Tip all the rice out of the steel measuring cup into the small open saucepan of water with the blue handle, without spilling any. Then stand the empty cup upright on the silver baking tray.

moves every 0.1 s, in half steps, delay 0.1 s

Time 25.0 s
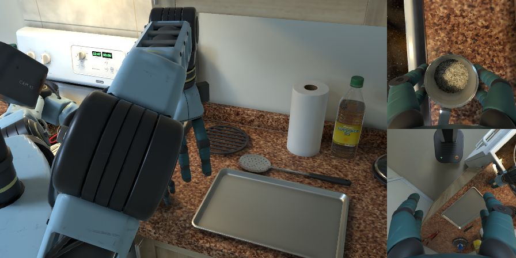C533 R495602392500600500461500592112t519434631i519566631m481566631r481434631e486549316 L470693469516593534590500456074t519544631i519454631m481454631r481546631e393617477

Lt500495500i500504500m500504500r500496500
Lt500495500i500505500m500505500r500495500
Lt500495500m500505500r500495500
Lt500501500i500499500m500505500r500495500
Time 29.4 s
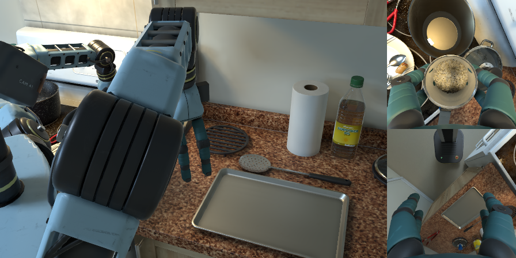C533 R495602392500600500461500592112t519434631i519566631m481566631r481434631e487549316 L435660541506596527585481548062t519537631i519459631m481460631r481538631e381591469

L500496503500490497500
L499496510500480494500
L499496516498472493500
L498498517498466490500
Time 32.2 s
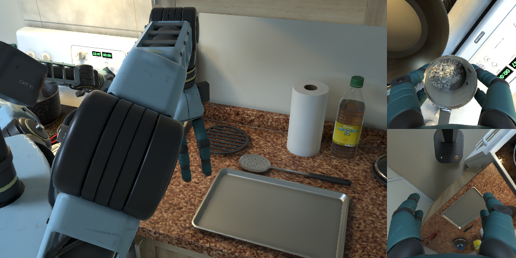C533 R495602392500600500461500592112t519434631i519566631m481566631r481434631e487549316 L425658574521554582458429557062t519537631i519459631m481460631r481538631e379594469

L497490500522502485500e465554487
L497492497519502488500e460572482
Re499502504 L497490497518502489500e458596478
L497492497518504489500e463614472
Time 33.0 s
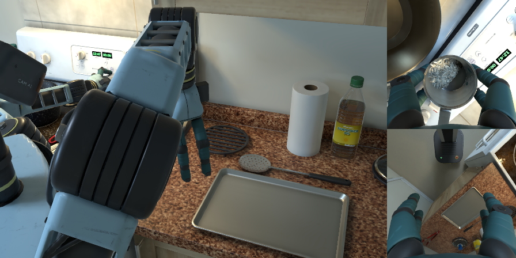C533 R495602392500600500461500592112t519434631i519566631m481566631r481434631e487549316 L424655574530532590449426544062t519537631i519459631m481460631r481538631e367621462

L507488487526512478500e517616458
L501484484529512477500e518598460
L498480485529512477500e518578465
L494478483527512476500
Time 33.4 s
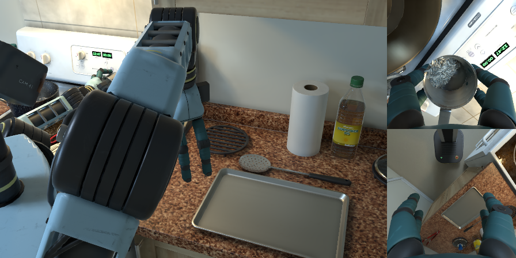C533 R496602392500600500461500592112t519434631i519566631m481566631r481434631e487549316 L425654573538516591444426537062t519537631i519459631m481460631r481538631e369639455

L492474485527512476500
L491472486527512476500
L490472488524510476500
L490474488524510476500e508514494
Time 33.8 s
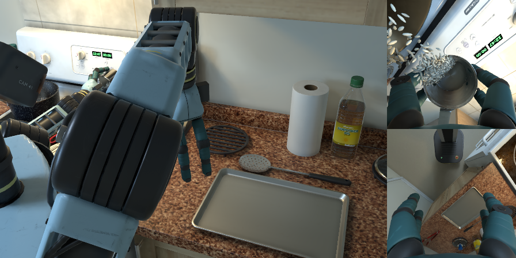C533 R495602392500600500461500592112t519434631i519566631m481566631r481434631e487549316 L425650571545497589437429530062t519537631i519459631m481460631r481538631e371648451

L490476488524508476500e507508498
L490478488524508476500
L490482488523506478500
L491486489520506478500e509502508
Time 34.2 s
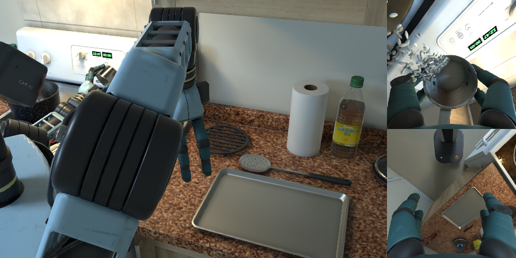C533 R495602392500600500461500592112t519434631i519566631m481566631r481434631e487549316 L423646569548479585429434524062t519537631i519459631m481460631r481538631e372650450

L492490490516504482500e506498508
L494494492511502488500
hold
L498496496
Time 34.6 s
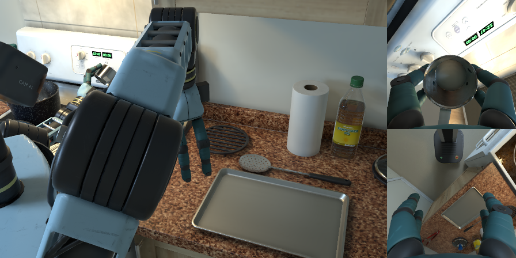C533 R495602392500600500461500592112t519434631i519566631m481566631r481434631e487549316 L422644568548468582424439520062t519537631i519459631m481460631r481538631e373650451

hold
hold
hold
hold
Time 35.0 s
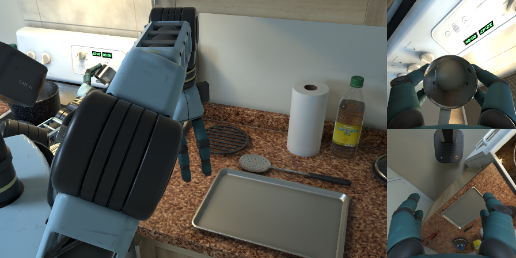C533 R495602392500600500461500592112t519434631i519566631m481566631r481434631e487549316 L422644568547467582423439520062t519537631i519459631m481460631r481538631e373650451

hold
L498496496
hold
hold
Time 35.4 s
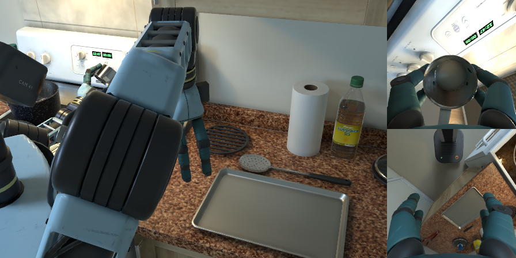C533 R495602392500600500461500592112t519434631i519566631m481566631r481434631e487549316 L422644568548467582423439520062t519537631i519459631m481460631r481538631e373650451

hold
L500496497
Le495488506
Le486474512
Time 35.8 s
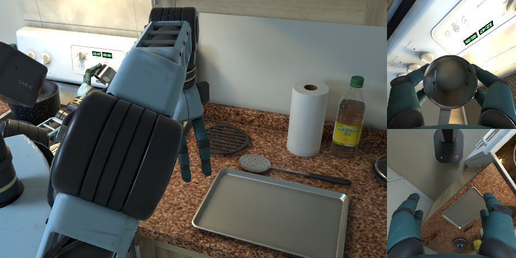C533 R495602392500600500461500592112t519434631i519566631m481566631r481434631e487549316 L422644568547467582423439520062t519537631i519459631m481460631r481538631e373650451

Le481460515
Le478450521
Le480442525
Le483438528
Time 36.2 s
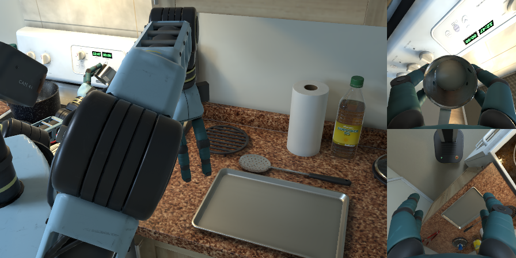C533 R495602392500600500461500592112t519434631i519566631m481566631r481434631e487549316 L422644568548467581423439520062t519537631i519459631m481460631r481538631e370645453

Le487434529
Le493430531
Le500426535
Le507428536
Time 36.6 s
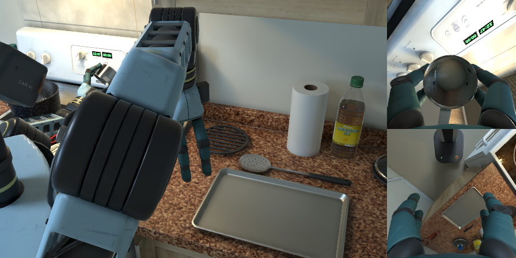C533 R495602392500600500461500592112t519434631i519566631m481566631r481434631e487549316 L422644568548467581423439520062t519537631i519459631m481460631r481538631e367632458

Le514430538
Le518434533
Le523438532
Le527442530
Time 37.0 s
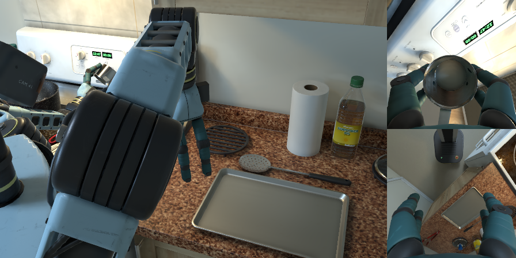C533 R495602392500600500461500592112t519434631i519566631m481566631r481434631e487549316 L422644568548467581423439520062t519537631i519459631m481460631r481538631e369621464

L498498496e530448530
Le532454530
Le529462524
Re497500506 Le531468523
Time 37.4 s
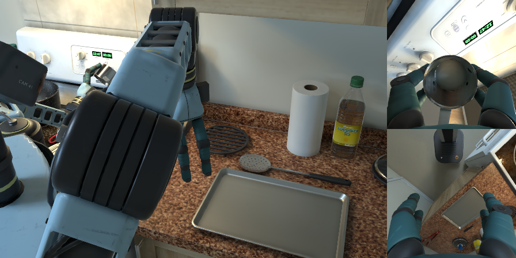C533 R495602392500600500461500592112t519434631i519566631m481566631r481434631e487549316 L422644568548467581423439520062t519537631i519459631m481460631r481538631e373614467

Re499500504 Le529474519
Re499500504 L500498494e526476516
L499496477505504507500e509480505
L500492459508508515500e491476495
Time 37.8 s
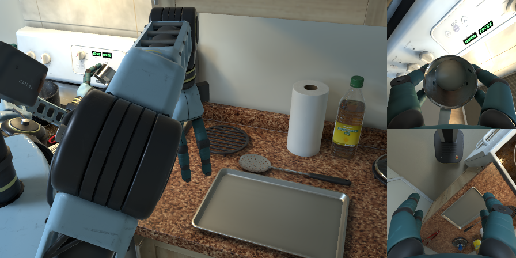C533 R495602392500600500461500592112t519434631i519566631m481566631r481434631e486549316 L422644568548467581423439520062t519537631i519459631m481460631r481538631e377609470

L509488437515512525500
L521488421518518530500
L537490415523522534500
L551494414523524537500
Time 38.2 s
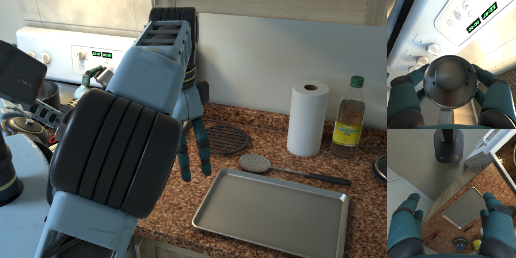C533 R495602392500600500461500592112t519434631i519566631m481566631r481434631e486548316 L425643556559469574436426520062t519537631i519459631m481460631r481538631e373603467

L560496417524524539500
L566498419524524539500
L569500422524524539500
L570502423524524539500
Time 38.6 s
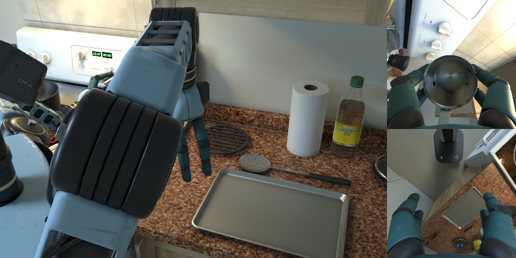C533 R496602392500600499461500592112t519434631i519566631m481566631r481434631e486549316 L434643545572474564453413517062t519537631i519459631m481460631r481538631e371600465

L572502425524524539500
L572502425524526539500
L573504426524526539500e492488490
L573504429524524539500e495484490
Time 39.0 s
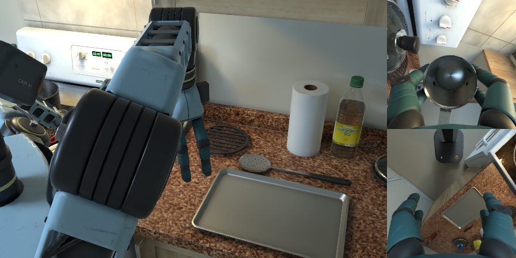C533 R495602392500600500461500592112t519434631i519566631m481566631r481434631e486549316 L446644533584483551474404510062t519537631i519459631m481460631r481538631e371596464

L576506429524524539500e498484493
L576506429524524539500e501484496
L576506429524524539500
L576508429524524539500
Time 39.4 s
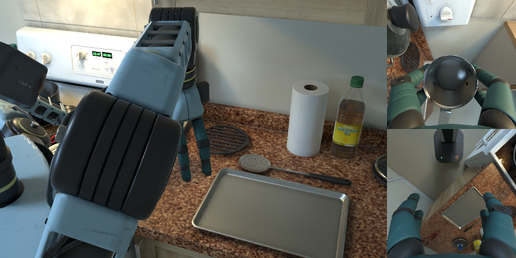C533 R495602392500600500461500592112t519434631i519566631m481566631r481434631e486549316 L459646522592496539496400499062t519537631i519459631m481460631r481538631e370594463

L575508430524524539500
L575510430524524539500
L575510430524524539500
L576510429524524539500
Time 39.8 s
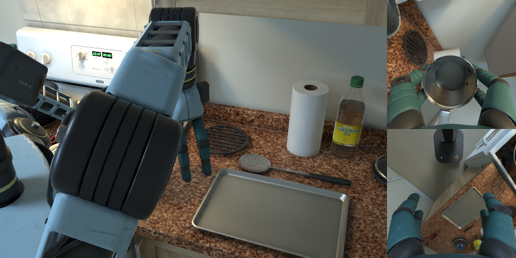C533 R495602392500600500461500592112t519434631i519566631m481566631r481434631e486549316 L473648510596514526518403484062t519537631i519459631m481460631r481538631e371591463

L576510429523524540500
L575512430523524540500
L575514430523524537500
L575516430523522537500
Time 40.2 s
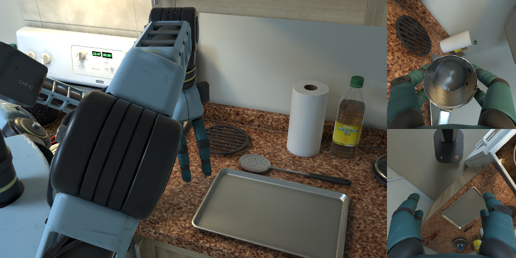C533 R495602392500600500461500592112t519434631i519566631m481566631r481434631e486549316 L484651500594530517534411470062t519537631i519459631m481460631r481538631e373592465

L578518430523522537500
L576518429523522537500e543548536
L576518429523522537500
L575522430523522537500
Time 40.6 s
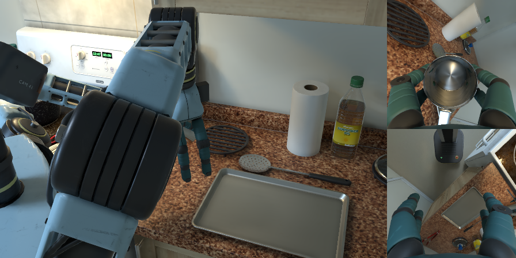C533 R495602392500600500461500592112t519434631i519566631m481566631r481434631e486549316 L497654490588547511547424454062t519537631i519459631m481460631r481538631e378598469

L575524430524522539500
L575524430524522539500
L572526430523522537500
L571530432523522537500
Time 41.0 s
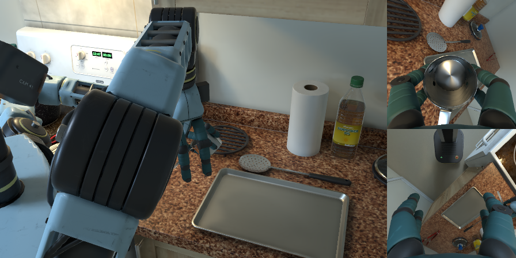C533 R496602392500600500461500592112t519434631i519566631m481566631r481434631e486549316 L509659479577564508554442439062t519537631i519459631m481460631r481538631e390609476

L571534432523522537500
L571538432523522537500
L569542433523522537500
L566546433524522539500
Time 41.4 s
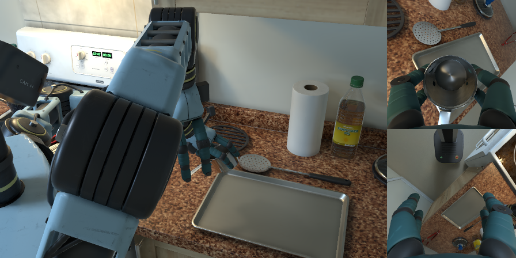C533 R495602392500600500461500592112t519434631i519566631m481566631r481434631e486549316 L522667467561579508556465425062t519537631i519459631m481460631r481538631e414626478

L562552435524522539500
L558558439524522539500
L551566447524522536500
L543572453523520534500
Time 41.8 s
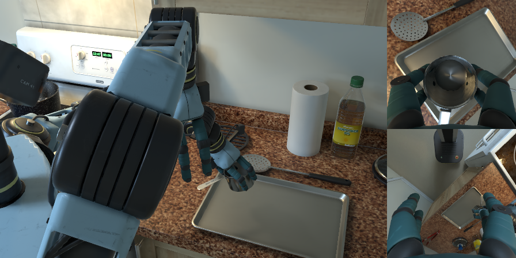C533 R496602392500600500461500592112t519434631i519566631m481566631r481434631e486549316 L531675459546588512552484416062t519537631i519459631m481460631r481538631e430631474

L532572465518514525500
L521570474512510516500
L511558485
L504546493
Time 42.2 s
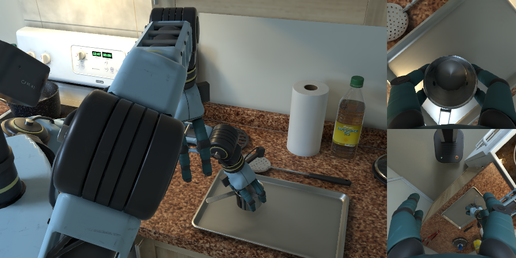C533 R496602392500600500461500592112t519434631i519566631m481566631r481434631e486549316 L536687454534593517546499411062t519537631i519459631m481460631r481538631e443635467

L500528494
L498514496
hold
L499500499
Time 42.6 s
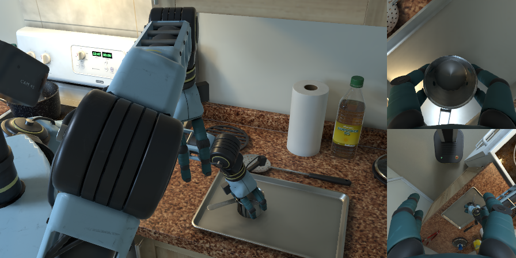C533 R495602392500600500461500592112t519434631i519566631m481566631r481434631e486549316 L537692453533593517545500411062t519537631i519459631m481460631r481538631e445637465

hold
hold
hold
hold
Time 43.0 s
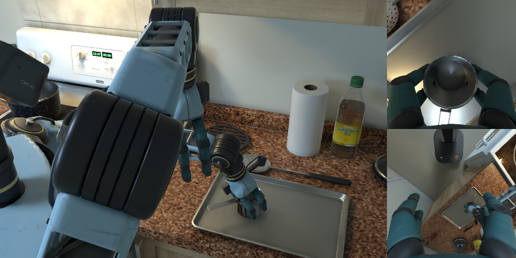C533 R495602392500600500461500592112t519434631i519566631m481566631r481434631e486549316 L537692453534593517545500411062t519537631i519459631m481460631r481538631e445637465

L499500499
hold
L499500499
hold
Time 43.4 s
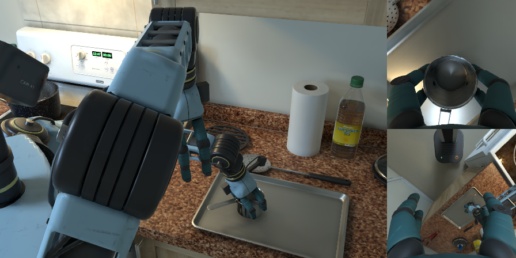C533 R495602392500600500461500592112t519434631i519566631m481566631r481434631e486549316 L537692453534593517545500411062t519537631i519459631m481460631r481538631e445637465

hold
L499500499t500494500i500509500m500509500r500491500
Lt499500500i500499500m500499500r500499500
Lt500502500i500498500m500498500r500502500
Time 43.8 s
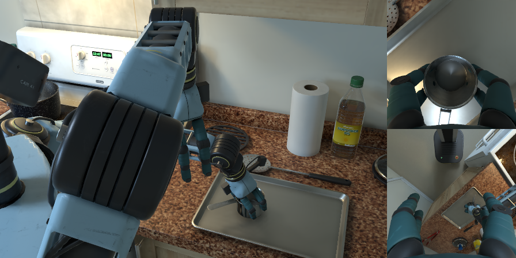C533 R495602392500600500461500592112t519434631i519566631m481566631r481434631e486549316 L537692453533593517545500411062t519537631i519459631m481459631r481538631e445637465

Lt500504500i500496500m500496500r500504500
Lt500512500i500490500m500490500r500511500
L499498499t500524499i500476499m500477499r500523499
Lt500523500i500478499m500478499r500524499
